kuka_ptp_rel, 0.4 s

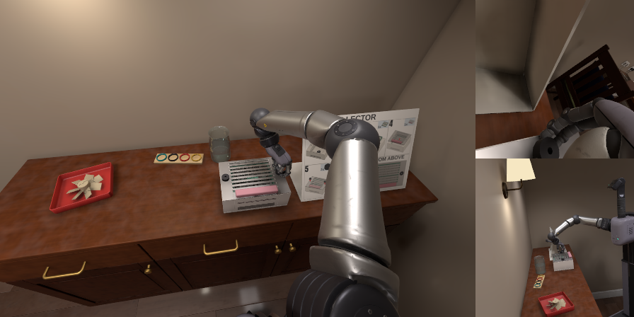R joints 116 56 37 72 111 103 -6, 415 -422 955, 0 0 -100, -98 -18 0, 18, tips 13 23 104, 20 53 105, 5 54 106, -9 36 47. Torso joints 810. Base. Head -33 46. Camera 118 -48 1485, 58 -38 -72, -55 -83 0

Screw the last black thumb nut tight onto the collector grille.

PTP_REL {A1 -3.34, A2 0.27, A3 1.52, A4 -8.27, A5 10.93, A6 0.89, A7 13.78}
GRIP(3.4)
